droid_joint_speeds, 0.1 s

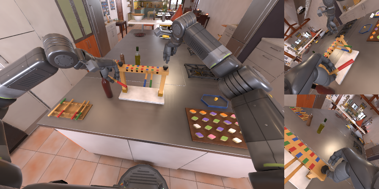R joints 92 17 -63 60 55 -84 34, 655 -111 335, 0 0 -100, 100 5 0, 20, tips 15 29 124, 24 64 125, 7 65 126, -10 40 66, -21 39 60. L joints 83 59 -60 122 75 -72 31, 447 168 327, 17 -9 -98, -83 53 -19, 7, tips 15 -35 124, 24 -57 126, 6 -58 125, -10 -42 56, -22 -42 51. Torso joints 389. Base. Head 4 45. Camera 74 7 604, 70 4 -71, 6 -100 0

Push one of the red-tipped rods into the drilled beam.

[0.00, 0.00, 0.00, 0.01, 0.00, 0.00, 0.01, 0.79, 0.000, 0.000, 0.000, 0.000, 0.000, 0.000, 0.000, 0.000, 0.000, 0.000, 0.000, 0.000, 0.000, 0.000, 0.000, 0.00, -0.74, -0.04, -0.47, 0.31, 0.15, -0.72, 1.00, 0.000, 0.000, 0.000, 0.000, 0.000, 0.000, 0.000, 0.000, 0.000, 0.000, 0.000, 0.000, 0.000, 0.000, 0.000, 0.000, 0.000, 0.000, 0.00, 0.00, 0.00]
